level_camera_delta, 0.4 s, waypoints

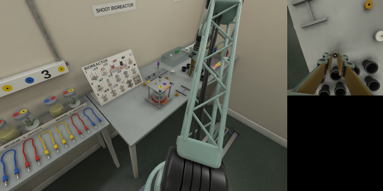R 426 680 976, 0 100 1, -37 -1 93, 16. Base. Camera 738, 0 69 72, 100 0 0

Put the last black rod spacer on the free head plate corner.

R401420433499500500496 B500500500
